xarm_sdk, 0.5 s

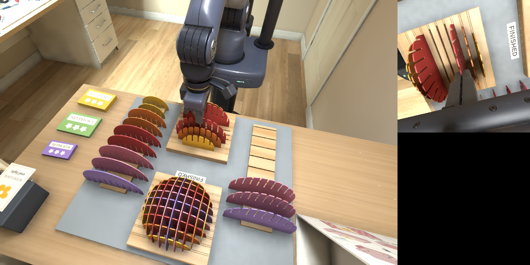R 487 -5 977, 0 5 -100, 100 1 0, 1. Base. Camera 879 85 1441, -59 -14 -80, -25 97 2
arm.set_servo_cartesian([486.8, -4.6, 977.1, 180.0, -3.1, 90.4])
arm.set_gripper_position(8)
base.move(0.0, 0.0, 0.0)

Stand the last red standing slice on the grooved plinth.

arm.set_servo_cartesian([487.3, -0.4, 965.5, 180.3, -0.4, 90.3])
arm.set_gripper_position(0)
base.move(-0.1, -0.1, 0.0)
